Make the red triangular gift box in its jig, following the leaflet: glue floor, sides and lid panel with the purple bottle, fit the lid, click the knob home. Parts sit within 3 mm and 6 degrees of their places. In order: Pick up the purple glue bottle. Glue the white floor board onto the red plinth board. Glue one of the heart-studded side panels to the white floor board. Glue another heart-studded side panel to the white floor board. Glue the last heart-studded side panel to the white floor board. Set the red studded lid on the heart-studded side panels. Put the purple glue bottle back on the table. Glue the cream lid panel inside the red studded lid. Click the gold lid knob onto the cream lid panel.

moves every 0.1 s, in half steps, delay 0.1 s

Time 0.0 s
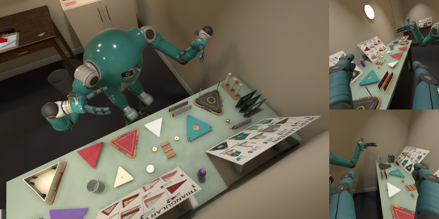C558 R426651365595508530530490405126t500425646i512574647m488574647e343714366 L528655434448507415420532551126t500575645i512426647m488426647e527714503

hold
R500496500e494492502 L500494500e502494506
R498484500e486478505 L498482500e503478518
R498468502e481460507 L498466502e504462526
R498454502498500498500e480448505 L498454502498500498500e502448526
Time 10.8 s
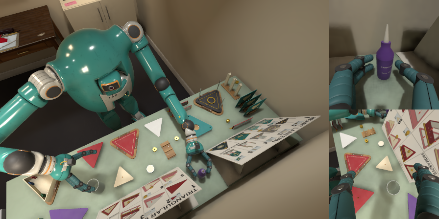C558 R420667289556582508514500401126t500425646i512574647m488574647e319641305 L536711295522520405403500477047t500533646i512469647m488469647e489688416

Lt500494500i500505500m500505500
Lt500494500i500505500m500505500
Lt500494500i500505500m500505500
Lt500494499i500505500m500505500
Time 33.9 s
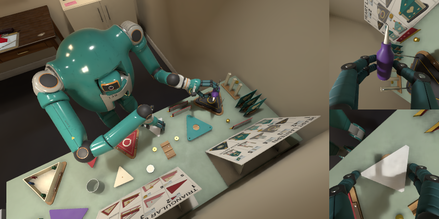C558 R473716361504598519599499486112t500435645i512564647m488564647e410666307 L560678391595524480473596488031t500526645i512478647m488478647e478705458

R500500500500502502500
R502498500t500506500i500497499m500497499
R502498500500500502500t500507500m500496499
R500500500500500502500i500496500m500496500
R500500500t500502500i500495500m500494500
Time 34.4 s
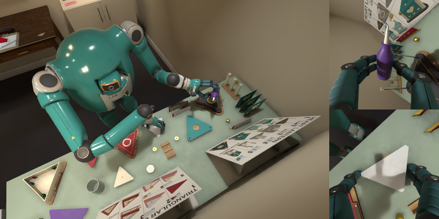C558 R474715361503598518599500485105t500440645i512561647m488561646e411666307 L560678391595524480473596488031t500526645i512478647m488478647e478705458

Ri500494500m500494500
Rt500501500i500495500m500494500
Rt500497500i500499500m500494500
Rt500501501i500498501m500498501
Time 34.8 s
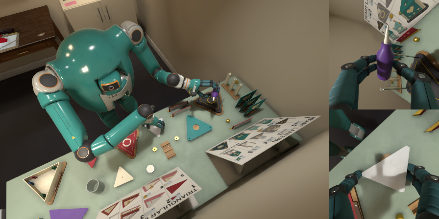C558 R474715361503598518599500485099t500441645i512557646m488557646e411666308 L560678391595524480473596488031t500526645i512478647m488478647e478705458

Rt500503501i500497501m500498501
Rt500505501i500496501m500498501
Ri500497500
hold
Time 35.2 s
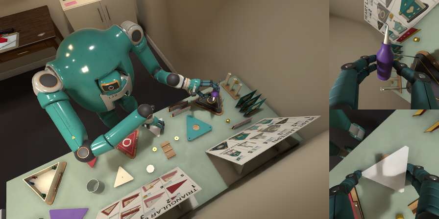C558 R474715361503598518599500485098t500440646i512555647m488555647e411666308 L560678391595524480473596488031t500526645i512478647m488478647e478705458

hold
R500490500
R498476500
R496462498
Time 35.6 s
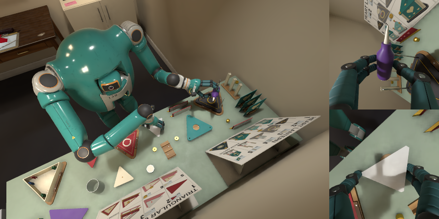C558 R473715361503598518599500485098t500441646i512555647m488555647e411665307 L560678391595524480473596488031t500526645i512478647m488478647e478705458

R488454493498498500500
R471456480496498500500
R454466469494496502500
R437482455492494501500
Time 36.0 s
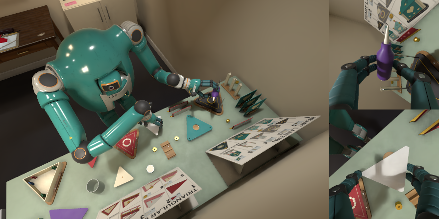C558 R471706359503599517599499486098t500441646i512555647m488555647e410661304 L560678391595524480473596488031t500526645i512478647m488478647e478705458

R424494445490494501500
R416502438488494503500
R418504436488492503500
R420504438490492503500
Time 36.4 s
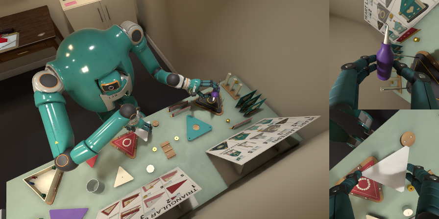C558 R455704348502600509600499490098t500441646i512555647m488555647e396658296 L560678391595524480473596488031t500526645i512478647m488478647e478705458

R422504444490494503500
R431502457490494501500
R444502470492496501500
R467502484
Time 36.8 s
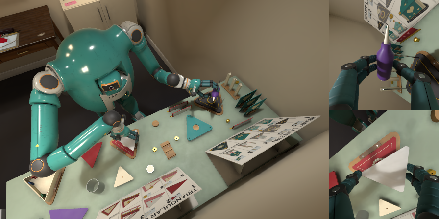C558 R439704336500600502600500495098t500441646i512555647m488555647e379654291 L560678391595524480473596488031t500526645i512478647m488478647e478705458

hold
R500500500
hold
R500502502
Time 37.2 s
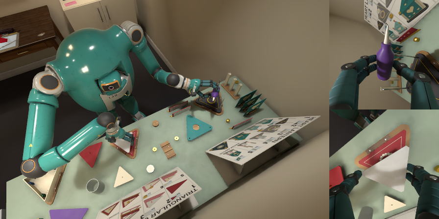C558 R434705334500600500600500496098t500441646i512555647m488555647e374652290 L560678391595524480473596488031t500526645i512478647m488478647e478705458

R499516514500496500500
R498530524500494500500
R499532520
R499528510
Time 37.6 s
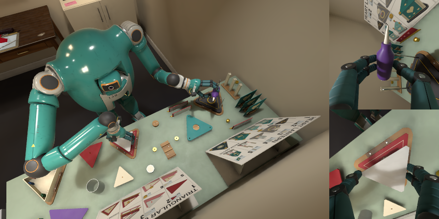C558 R434708336500600500600500498098t500441646i512555647m488555647e375655291 L560678391595524480473596488031t500526645i512478647m488478647e478705458

R500520502498500498500
R500512500
R502506500
hold
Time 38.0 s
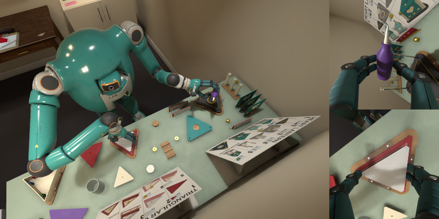C558 R434712338500600499600500499098t500441646i512555647m488555647e375658292 L560678391595524480473596488031t500526645i512478647m488478647e478705458

R500500500
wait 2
R500502500
R500504498
hold
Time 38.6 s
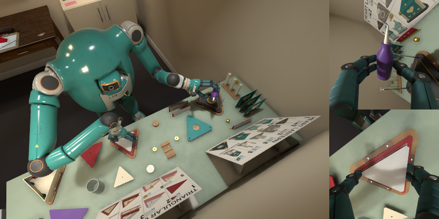C558 R434713338501600499600499499098t500441646i512555647m488555647e375658292 L560678391595524480473596488031t500526645i512478647m488478647e478705458

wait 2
Rt500502500i500498500m500499500
Rt500501500i500500501m500500501
Rt500498500i500502500m500502500
Rt500497500i500503500m500503500
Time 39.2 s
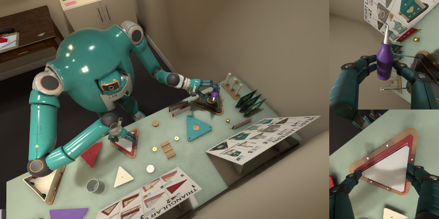C558 R434713337501600499600499499098t500440646i512556647m488556647e375658292 L560678391595524480473596488031t500526645i512478647m488478647e478705458

Rt500496500i500504500m500504500
Rt500496500i500506500m500506500
hold
Rt500499500
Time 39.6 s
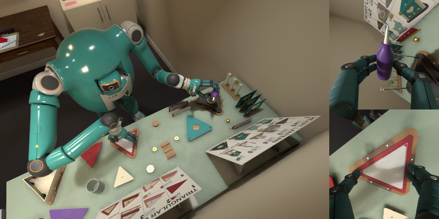C558 R434713337501600499600499499109t500435646i512561647m488561647e375658292 L560678391595524480473596488031t500526645i512478647m488478647e478705458

hold
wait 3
R498480502 L489490487503510490500
R500460500 L478478474506520478500
R507448488500502496500 L468468464508530470500e511492549
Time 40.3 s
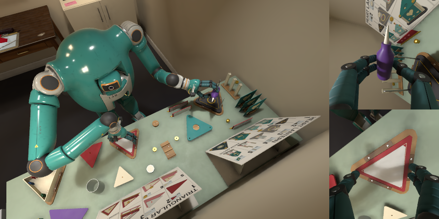C558 R434710338501600499600499499111t500435646i512563647m488563647e375657292 L559677389595520476477597491031t500526645i512478647m488478647e478705459

R514446477501506492500 L465462457509536465500e520488558
R525452456499512484500 L459462455511540461500e522484560
R539462437498516478500 L455464455511540459500e524480558
R546470421496520472500 L449466458511540459500
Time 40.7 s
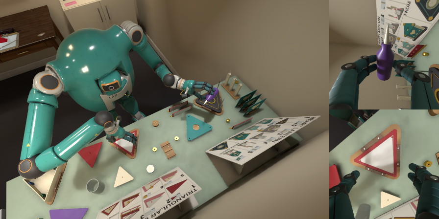C558 R439700330509600499599491493111t500435646i512563647m488563647e373651289 L551669380588498452502600500031t500526645i512478647m488478647e481703470

R548476413498522468500 L444474466511542459500
R536476414502526468500 L438484476511542459500
R516472421506532472500 L431490481509540459500
R487466429514538479500 L429494485509540459500
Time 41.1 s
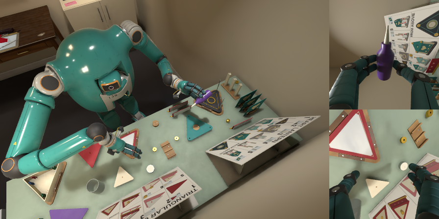C558 R448694313530595496592470475111t500435646i512563647m488563647e362646289 L538663372566479427533594502031t500526645i512478647m488478647e485698483

R462462437523540482500e409446512 L429496485511542459500
R446458448529542486500 L427496485511542459500
R439458460531546490500 L427496485511540459500
R440458470533546490500 L429494485511540459500
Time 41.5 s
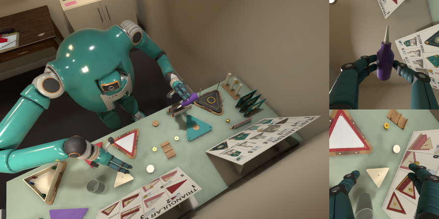C558 R440686300540592501575467443111t500435646i512563647m488563647e344636291 L521662369533470410559580495031t500526645i512478647m488478647e483696491

R442460476535546490500 L429496483511540459500
R447460480535544492500 L429500479511540459500
R451460481533544492500 L429502477511540459500
R460462477531544492500e490352561 L429502477511540461500e548480479
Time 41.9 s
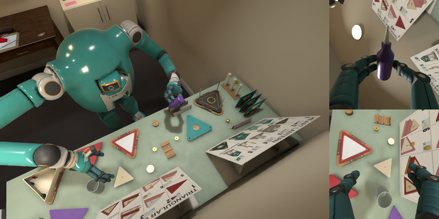C558 R428677295547588508549482415111t500435646i512563647m488563647e328615300 L505662364496473404577560480031t500526645i512478647m488478647e486695490

R468462470529544492500 L429504477511542461500
R476466466523540490500 L429504477511540459500
R482474471517532491500 L430504475511540459500
R489484483510518495500 L430508475511540459500
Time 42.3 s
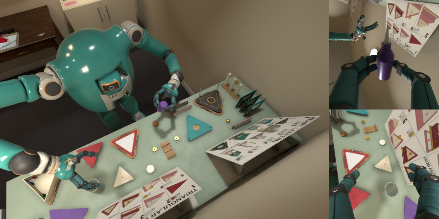C558 R422669289555583508519497402111t500435646i512563647m488563647e327590311 L488663360461487409583538459031t500526645i512478647m488478647e497690485

L430514475513540459500
L434528475513538461500
L436544473511538463500
L436564471511538463500
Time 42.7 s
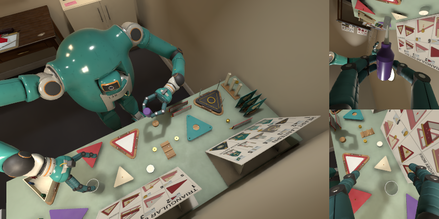C558 R421668288557582508514500401111t500435646i512563647m488563647e327588313 L473668355436510424576518438031t500526645i512478647m488478647e511681473

L438576470511538461500
L442582470511536463500
L444578472509534465500
L452568477508528469500e495494425
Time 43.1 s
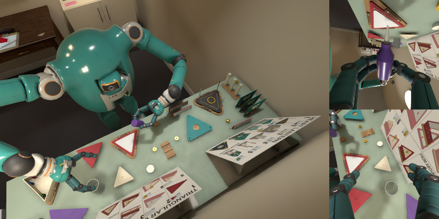C558 R421668288557582508514500401111t500435646i512563647m488563647e327588313 L459685349423534446559505419031t500526645i512478647m488478647e516678455

L461554481506522474500e494496439
L479530490505512486500
L494510498502504496500
hold
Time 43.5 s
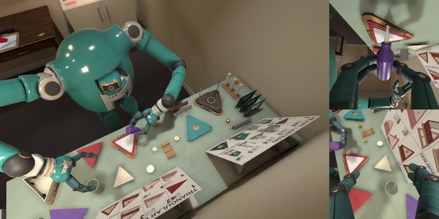C558 R421668288557582508514500401111t500435646i512563647m488563647e327588313 L452695346422547458547500412031t500526645i512478647m488478647e515677443

R500500500
L496500500
L480504501
L460510503
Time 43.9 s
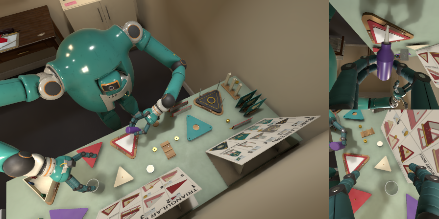C558 R421668288557582508514500401111t500435646i512563647m488563647e327588313 L452695346422547458548500412031t500526645i512478647m488478647e515677442

L443518506
L435522507
L439522508
L454522505
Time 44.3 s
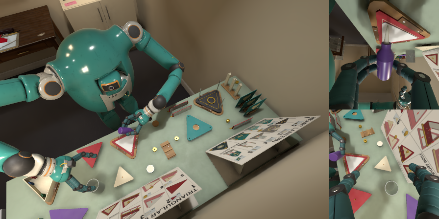C558 R421668288557582508514500401111t500435646i512563647m488563647e327588313 L440699347422547458547500412031t500526645i512478647m488478647e512680441

L468520498
L476516494
L475510488
L467504484
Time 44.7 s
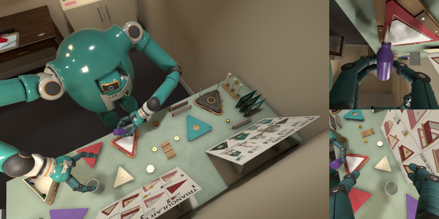C558 R421668288557582508514500401111t500435646i512563647m488563647e327588313 L433703347422547458548500412031t500526645i512478647m488478647e508683439

L465500482
L465500482
L463500481
L463500481
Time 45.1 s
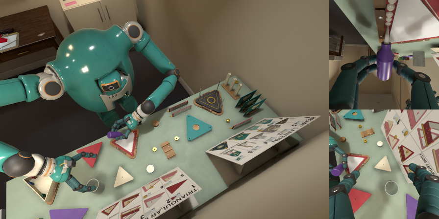C558 R421668288557582508514500401111t500435646i512563647m488563647e327588313 L425703343422547458547500412031t500526645i512478647m488478647e505685434

L463500481
L463500481
L463500481
L463498481
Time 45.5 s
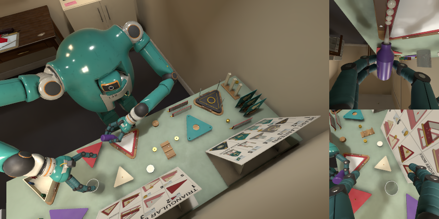C558 R421668288557582508514500401111t500435646i512563647m488563647e327588313 L417703339422547458547500412031t500526645i512478647m488478647e501686428

L465498482
L469496482
L477496484
L485496485
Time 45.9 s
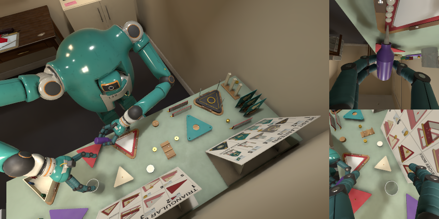C558 R421668288557582508514500401111t500435646i512563647m488563647e327588313 L410703335422547458547500412031t500526645i512478647m488478647e496687422

L499498484
L511502481
L523504480
L527502480
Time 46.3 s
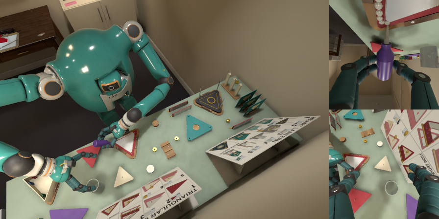C558 R421668288557582508514500401111t500435646i512563647m488563647e327588313 L410703331422547458547500412031t500526645i512478647m488478647e494686419

L532502478
L534500478
L536498478
L536500478
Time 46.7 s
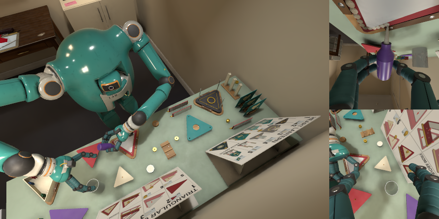C558 R421668288557582508514500401111t500435646i512563647m488563647e327588313 L417703326422547458547500412031t500526645i512478647m488478647e496684417

L536500476
L536500476
L534500478
L536498478
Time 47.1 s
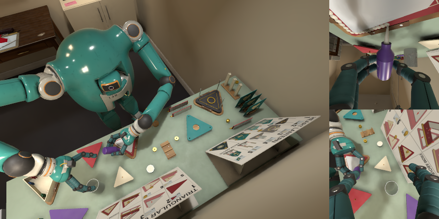C558 R421668288557582508514500401111t500435646i512563647m488563647e327588313 L425703322422547458547500412031t500526645i512478647m488478647e497682416

L534498478
L534498478
L531496480
L529496484
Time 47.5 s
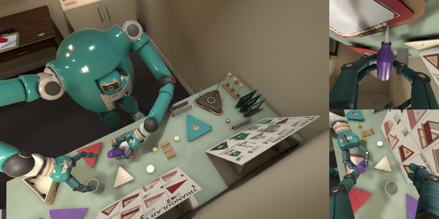C558 R421668288557582508514500401111t500435646i512563647m488563647e327588313 L432703317422547458547500412031t500526645i512478647m488478647e497680413

L523496494
L516498503
L511502515
L506504525
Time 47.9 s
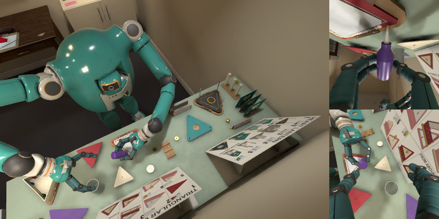C558 R421668288557582508514500401111t500435646i512563647m488563647e327588313 L437702316422547458547500412031t500526645i512478647m488478647e499678413

L504504534
L503504538
L503502540
L503500540
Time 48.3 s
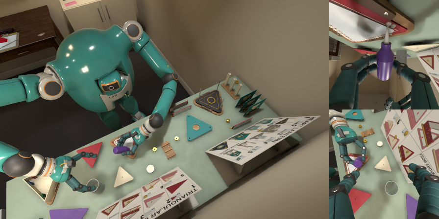C558 R421668288557582508514500401111t500435646i512563647m488563647e327588313 L438703323422547458548500412031t500526645i512478647m488478647e502680419

L501500540
L501500540
L501500542
L503500542
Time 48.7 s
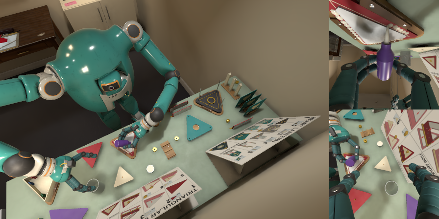C558 R421668288557582508514500401111t500435646i512563647m488563647e327588313 L438703332422547458548500412031t500526645i512478647m488478647e505682427

L503500542
L501500540
L501498538
L502494534
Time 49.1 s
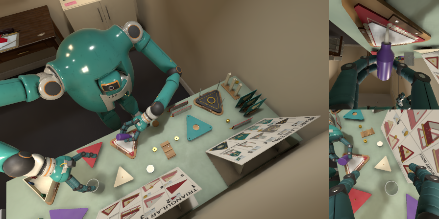C558 R421668288557582508514500401111t500435646i512563647m488563647e327588313 L438703341422547458548500412031t500526645i512478647m488478647e508683435

L506486528
L515480519
L533474510
L552472502
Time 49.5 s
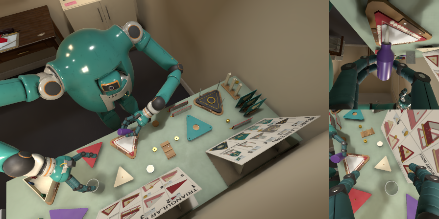C558 R421668288557582508514500401111t500435646i512563647m488563647e327588313 L441700346422547458548500412031t500526645i512478647m488478647e510682441

L558474498
L552480496
L530488496
hold
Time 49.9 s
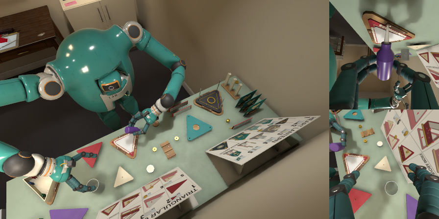C558 R421668288557582508514500401111t500435646i512563647m488563647e327588313 L452695346422547458548500412031t500526645i512478647m488478647e514678442

L502500500
hold
R506502500t500506500i500497500m500497500 L504498502498500498500
R532510506t500514500i500489500m500489500e502544470 L513490513494500494500
R559518510502500500500i500489500e500606440 L526482524491498487500
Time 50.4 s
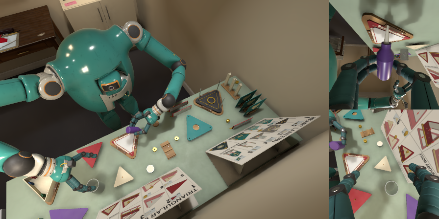C558 R421668288557582508514500401109t500436646i512562647m488562647e327589313 L453695346422547458547500412031t500526645i512478647m488478647e515677443

R578522507502502500500i500489500m500489500e511658423 L543474537485496481500
R590522504500504500500t500504500i500489500m500489500e537672424 L559464550480496475500e513482537
R572520503t500503500i500489500m500489500e548628449 L572458557476496470500e526462584
R540508505498502500500t500505500i500489500m500489500 L580456560474496468500e527444594
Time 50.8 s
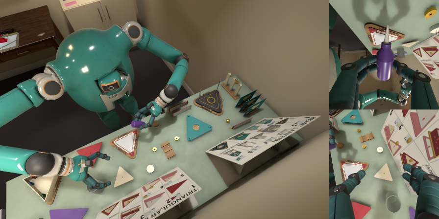C558 R436673289557582509514501401083t500449646i512548647m488549647e330618298 L462689353430553451548484414031t500526645i512478647m488478647e519674453

Rt500508500i500488500m500489500 L584450556472496466500
Rt500509500i500488500m500488500 L582462554476496470500
R500502500t500509500i500488500m500488500 L585460546476496470500
Rt500510500i500487500m500487500 L589460544476496470500
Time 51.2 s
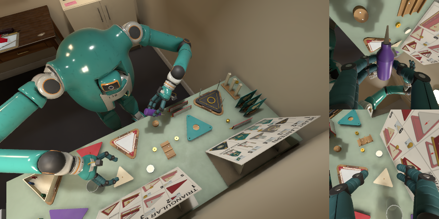C558 R441674290557582507513500401061t500457646i512534647m488535647e334625295 L480680365446557438544457421031t500526645i512478647m488478647e523662473

Rt500512500i500494500m500494500 L589458548476496468500
Rt500512500i500494500m500494500 L584458554476496468500
Rt500512500 L578458560476496468500
Rt500502499i500495499m500494499 L574458563474496468500
